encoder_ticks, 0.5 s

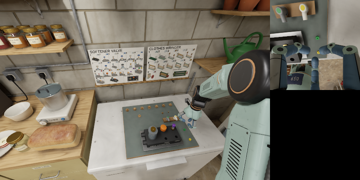R joints 26 23 111 5 40 96, 404 -198 103, 0 0 -100, -58 -82 0, 24, tips 0 -21 132, 17 9 132, -17 10 131. Torso joints 291. Base. Camera 56 197 704, 77 -12 -63, -15 -99 0
2339,2314,3306,2102,2504,3141,24,0,-21,132,17,9,132,-17,10,131,291,0,0,2048

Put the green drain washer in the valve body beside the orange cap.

2346,2337,3305,2106,2482,3241,24,0,-21,133,17,10,132,-18,11,132,291,0,0,2048
